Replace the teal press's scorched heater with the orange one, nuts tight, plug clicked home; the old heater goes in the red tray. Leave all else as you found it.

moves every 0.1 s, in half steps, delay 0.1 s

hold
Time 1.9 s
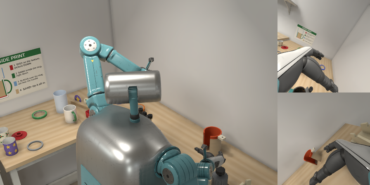C528 R568747559480521596592537512096t515488623i521606624m504606625e538766449 L496684651541537583590499456096t515512623i523395624m506394625e438636610

hold
Li501500500
Li502500500m501500500
Li502500500m502500500
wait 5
B499503500
B497512500
B494523500
B491535500
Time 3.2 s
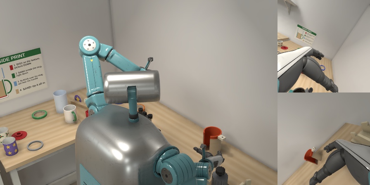C528 R566747560480520596592537512096t515488623i521606624m504606625e536766450 L494684653541537583590499456096t515512623i523395624m506394625e437636612

B488544500
B486552500
B485558500
B484562500
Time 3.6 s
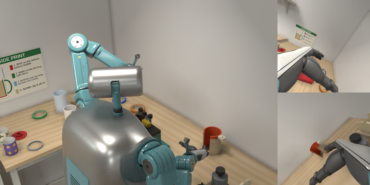C528 R549747573480520596592537512096t515488623i521606624m504606625e522766462 L477684666541537583590499456096t515512623i523395624m506394625e422636623

B483563500
B483561500
B484558500
B486553500
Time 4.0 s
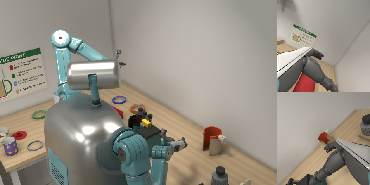C528 R526747591480521596592537512096t515488623i521606624m504606625e499766479 L454684683541537583590499456096t515512623i523394624m506394625e399636640

B488546500
B491537500
B493526499
B496515499
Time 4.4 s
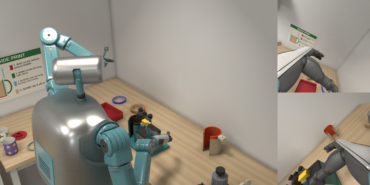C528 R510747603480521596592537511096t515488623i521606624m504606625e482766492 L438685695542537583590499456096t515512623i523394624m506394625e382636653

hold
hold
hold
hold
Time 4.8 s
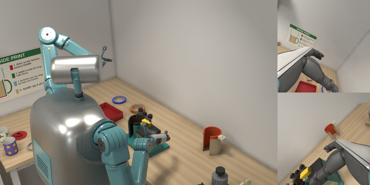C528 R509747604480521596592537511096t515488623i521606624m504606625e479766494 L437684696542537583590499456096t515512623i523394624m506394625e379636656

hold
hold
hold
R497492512492492492500t500501501i500499501m500498500 L497514497489498495500t500499500i500505501m500502500
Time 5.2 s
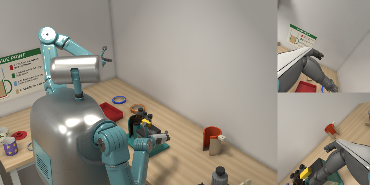C528 R509747604480521596592537511096t515488623i521606624m504606625e479766494 L437684696542537583590499456096t515512623i523394624m506394625e379636656

R494484524484484482500t500507501i500493501m500493500 L492532494474494489500t500493501i500510501m500507500
R492478538476476474500t500511501i500488501m500488500 L486548492462492483500t500488501i501514501m500512500
R491476544472472468500t500515501i500486500m500488500 L483560488452490479500t500485501i501512500m500512500
R490472548470470465500t500513500i500488500m500488500 L485564485447490477500t500487500i500511500m500512500
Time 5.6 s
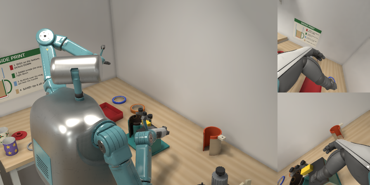C528 R507744609472535589595526519083t515497624i521595626m504597625e488765501 L435692695542550576591482461082t515502624i524408626m506403625e376639658

R488472547470470465500t500512500i500488500m500488500 L489562484448488475500t500488500i500511500m500512500
R487476545469470467500t500513500i500488500m500488500 L495556482448488475500t500487500i500511500m500512500
R487480545469470467500t500506500i500490500m500488500 L500548480449490473500t500488500i500506500m500512500
R487484549469468467500t500504500i500495500m500495500e560446581 L509540475451492468500t500497500i500505500m500505500
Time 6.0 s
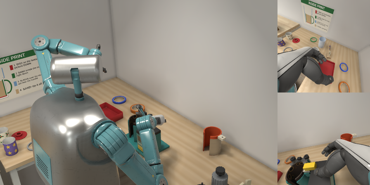C528 R505740618467561572593508536052t515513625i521579625m504581625e505759518 L433705690547567557587455481051t515486625i524422626m506419625e367650664

R484492552471470467500t500503500i500498500m500496500e549444578 L514534473454492465500t500498500i500504500m500505500
R485502548473474471500t500503500i500499500 L520528469455492463500t500497499
R487508540478478475500i500497500 L527520468456490461500t501480496i499509498m500510497
R492508527484482482500t501514498i500490499m500495499 L532514468456490461500t500499500i500501500m500501500
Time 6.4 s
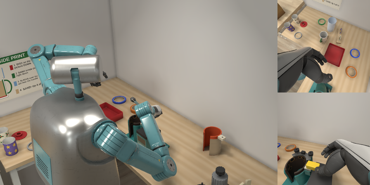C528 R502740627471581550584497554044t515517624i521575625m504576625e515748534 L437712684562569538573431505040t515481624i524426626m506425625e358663668

R495506517490488489500t500504500i500498500m500498500 L534506471456492461500t500504501i500498500
Rt500498500i500504500m500501500 L537498475459490460500
R499502502499498497500 L538492478459488460500
Ri500503500 L539484482461486459500
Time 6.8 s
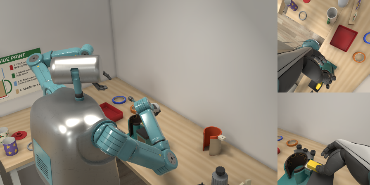C528 R501741630473586543580495560038t515521624i521574625m504574625e516744539 L445713677578558523549420533039t515480624i524426625m506426625e354677671

L541476485462486457500
L543470491462486457500
L542468494462484457500
L539466502462484457500
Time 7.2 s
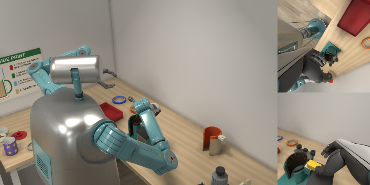C528 R501741630474586543580495560042t515518624i521575625m504575625e516744539 L455707674591538518520422560040t515481624i524426625m506426625e352689672

L538462508462482457500
L536460513461480459500
L533460519461478463500e497530497
L532460527461476465500
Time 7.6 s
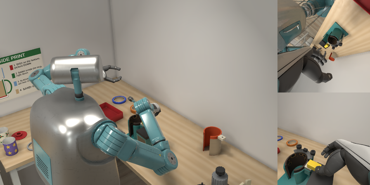C528 R501741630474586543580495560042t515518624i521575625m504575625e516744539 L463698676596515524489441580040t515481624i524426625m506426625e352700672

L529458534461474465500
L527462538460474463500
L524468541460474463500
L524476545459474469500
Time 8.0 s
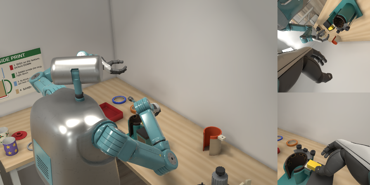C528 R501741630474586543580494560042t515518624i521575625m504575625e516744539 L468689684592501539462472588040t515481624i524426625m506426625e352704671

L521482551456472476500
L520490555452472479500
L520498555453472482500
L516504544464478487500
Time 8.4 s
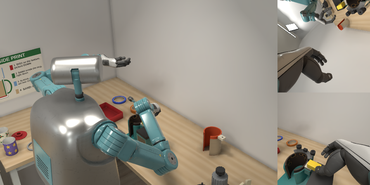C528 R501741630474586543580495560042t515518624i521575625m504575625e516744539 L472686696582501557443509582040t515481624i524426625m506426625e352704672

L511506529474484491500
L508508521477486492500
L508510521479488493500
L510508517483490495500
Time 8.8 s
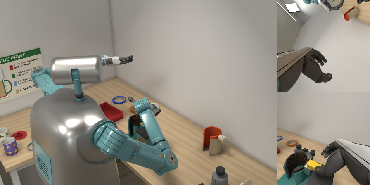C528 R501741630474586543580495560042t515518624i521575625m504575625e516744539 L475687702575508566435529571040t515481624i524426625m506426625e353698673

L510508511486494496500
L506508507489494500500e505486504
L504510506490496502500e503484503
L503508508490496502500e505488504
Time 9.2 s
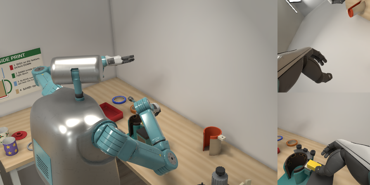C528 R501741630474586543580495560042t515518624i521575625m504575625e516744539 L476689705572513568433537564040t515481624i524426625m506426625e355696674

L505512509490496502500e507496505
Re502500501 L505512509490496502500e505494504
L503510508490496502500
L504508506490496502500
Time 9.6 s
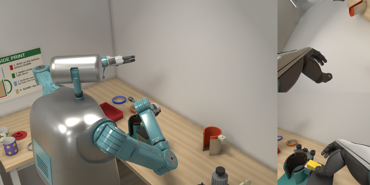C528 R501742630474586543580495560042t515518624i521575625m504575625e516744538 L477691707570519569430540560040t515481624i524426625m506426625e356695674

L504510506490496502500
L505508509490496502500
L509516510484494502500
L518536514467488505500
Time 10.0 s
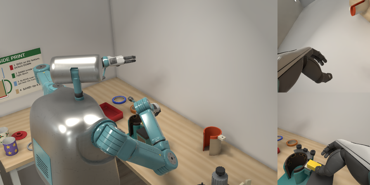C528 R501741630474586543580495560042t515518624i521575625m504575625e516744538 L478693708568525569428543554040t515481624i524426625m506426625e357694675

L527560514452484510500
L531570505448484514500
L532576492448486519500
L533580475449492526500
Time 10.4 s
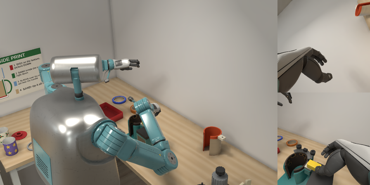C528 R501741630474586543580495560042t515518624i521575625m504575625e516744538 L483707710557552564420551531040t515481624i524426625m506426625e363694678

L532582462450498530500e551480518
L527580449451500533500e550482515
L523574438452500536500e555484513
L516570428456506540500e556484512
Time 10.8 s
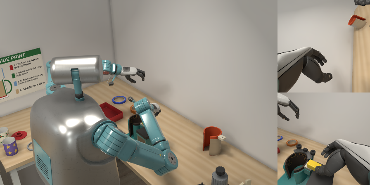C528 R501741630474586543580495560042t515518624i521575625m504575625e516744539 L488725701541581541409540512040t515481624i524426625m506426625e373691681

L510560422462514542500e555480509
L506552417466518542500
L502544420471516537500
L497538431475512533500
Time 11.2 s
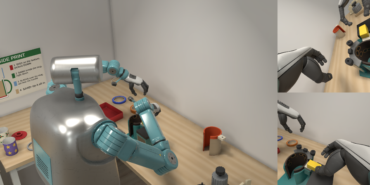C528 R501741630474586543580495560042t515518624i521575625m504575625e516744539 L489737683517598515402515513040t515481624i524426625m506426625e385688683

L497528446478510525500
L501518463486508518500
L501512478492504509500
L500506489
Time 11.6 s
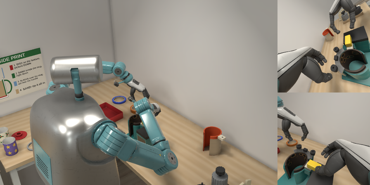C528 R501741630474586543580495560042t515518624i521575625m504575625e516744539 L489743673501600501402500519040t515481624i524426625m506426625e393688684

hold
hold
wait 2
R495520507 L503516497
R493540512500502500500t500503500i500498500m500497500 L505532493t500497500i500502500m500503500
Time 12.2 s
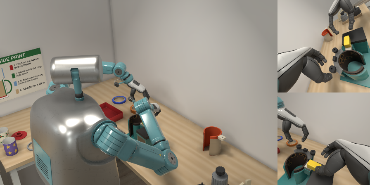C528 R501741630474586543580495560042t515518624i521575625m504575625e516744539 L488744672500600500402500519040t515481624i524426625m506426625e394688684

R489552515t500505500i500495500m500495500 L505542493499502502500t500495500i500504500m500505500
R488548517t500505500m500495500 L504540495t500495500i500504500
R489538515t500504500i500495500m500495500 L502532496t500495500i500504500m501505500
R493526512t500504500i500495500m500495500 L500522500t500496500i500504500m501505500
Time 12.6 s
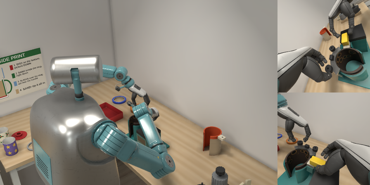C528 R499750633474586543580495559034t515522624i521571625m504571625e513748538 L489751671499600500402499520032t516476624i524429625m506430625e396691684

R497514507499502502500i500495500m500495500 Lt499496500i500504500m500505500
Rt500504500i500495500m500495500 L500504500t499496500i500504500m500505500
R500500500500500500500t500504500i500495500m500495500 L500500500t500501500i500504500m500503500
Rt500504500i500495500m500495500 Lt500501500i500502500m500500499
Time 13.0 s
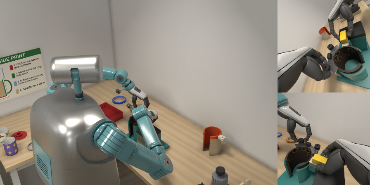C528 R498754635474586543581496559023t516526624i521565625m504565625e511749538 L489754671500600500402500520023t515473625i524434625m507435626e396692684

Rt500502499i500498499m500499499 Lt500493498m500503498
Rt500508498i500495498m500498498 Lt501486497i499504499m499506498
Rt501514496i500492497m500496498 Lt501485496i499505498m499507498
Rt501515496i499491497m500495498 Lt501489497m500506498
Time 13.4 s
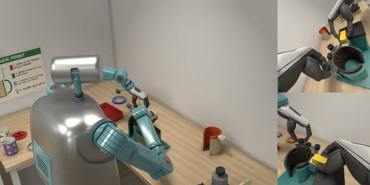C528 R498754635474587543581495559020t516528624i521563625m504564625e511749538 L489754671499600500402500520021t515471624i524435625m506436625e396692684

Ri499490497m500494498
Rt502525491i499483494m500490497
Rt505539481i499473488m501485494
Rt505543477i499471486m501484492
Rt506544477i499470486m501483493
R501494498
R501486498m500483492
R500480500i499470485
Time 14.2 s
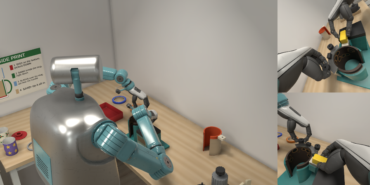C528 R498754635474587543581495559017t516530624i520562625m505563626e511749538 L489754671500600500402500520021t516471624i524435625m507436625e396692684

R500472500
R501466498
R501466498
R501488498
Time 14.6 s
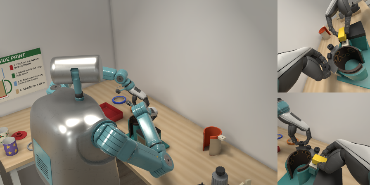C528 R498749635474586543581495559017t516530624i522562625m503562625e512748540 L489754671500600500402500520021t516471624i524435625m507436625e396692684

hold
hold
hold
hold
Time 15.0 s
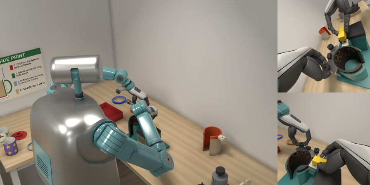C528 R498748635474586543581495559017t516530624i522562625m503562625e512747540 L489754671500600500402500520021t516471624i524435625m507436625e396692684

R500486500t504539481i498474488m501486493 L500500500500470500500
R501470498t503532486i498479491m501488495e514482513 L498500499500440500500
R501462498t502526490i498483493m501491496e523472512 L498500499500426500500t500489497
R521466483503502499500t502523492i499485495e528478491 L500500500500416500500t500488497
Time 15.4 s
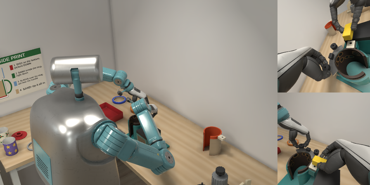C528 R498744635474586543581495559017t516530624i520562625m503562625e513745542 L489754671499600500400499493021t515471624i524435625m507436625e396691684

R546472461504504500500t501521493i501486495m501493497 L500500500500406500500t501486496i499506498m499507497
R570478441504506500500t501519494i500487496 L502500501500398500500i499507498m499508497
R584484428506506501500t501518494i500488496 L502500501500388500500
R595490419507508499500m501494497 L502500501502378501500t501485496e601506479
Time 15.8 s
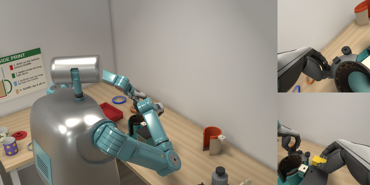C528 R508739626476585546582493556018t516529624i521562625m504562625e519743535 L489754670499600499426499432020t515471624i524436625m506437625e403691683

R599494415507508499500t501517495i500489497m501494498 L502500501502374501500m500507498
R601494413509510500500e519486382 L502500501502374501500e607508460
R601492415509510500500e513480381 L499500502500374500500e602484453
R599492415509508500500t501516495i499490496e505474384 L500502500501374503500e597454444
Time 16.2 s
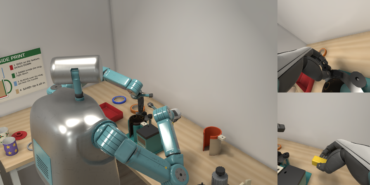C528 R529737608479582553586489550019t515529624i522562626m504563625e525742512 L489754670500600499506499400020t513472624i524436624m506437625e423694677

R599494415507508499500 L499502502501374503500e589442436
R598494416507510499500 L499500502502388501500t502490497i499503499m500504498e571456442
R595492419507510499500 L499498502500434500500t501498500i500501500m500501500
R588494423507508499500 Lt500501500i500499500m500499500
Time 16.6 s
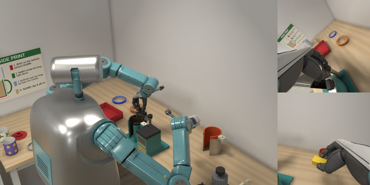C528 R550735591483579559589486544019t515529624i521562625m504563625e525736489 L489754670500600500577501436021t513472624i524436625m506437625e441684666

R577494433507508499500 Lt500501500i500499500m500499500e503496497
R566494444507506499500 L502500501500514500500t500501500i500498500m500498500
R552496457504506500500i499490497 L502500501500558500500t501501500i500497500m500497500
R536498468503504499500 L499502502500600500500t501502500m500497500e452462529
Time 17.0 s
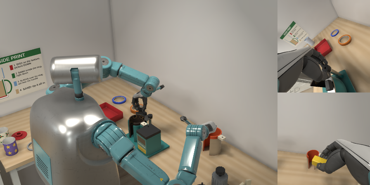C528 R566734577486576563590483539019t515529624i521562625m504563625e522729476 L490754671500600500574500433025t513475624i524435625m506435625e442683664

R521500481 L497500501498622499500i500499500
R511498490 L498500499498624499500
R503500497 L501500498498624499500e411476544
L500500500500624500500m500499500
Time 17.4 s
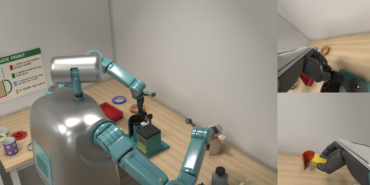C528 R570733574488576564591483538019t515529624i521562625m504563625e521727473 L489754671500600500497500400029t514476624i524433625m506432625e430677672

L501500498500624500500i500499501m500498500e390512546
L500500500498620499500t501500500i500498501
L499500502498610499500
Re500500500 L499500502498600499500i500499500e436498511
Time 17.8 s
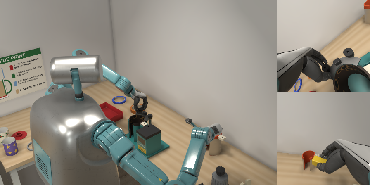C528 R570733574488576564591483538019t515529624i521562625m504563625e521727473 L489754670499600500422499438031t514476624i524431626m506430625e410677680

L500500500498588499500
L501498503499572497500
L501498503499562497500
L501500503500560500500e492528508
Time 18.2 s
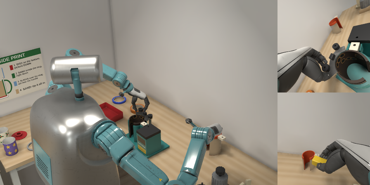C528 R570734574488576564591483538019t515529624i521562625m504563625e521727473 L489754670500600500400500492031t515476624i524431625m506430625e400677682

L502500501500550500500t500495500i500505500m500505500
L500502500500528500500
Lt500495500i500506500m500505500
Lt501500500i500501500m500506500
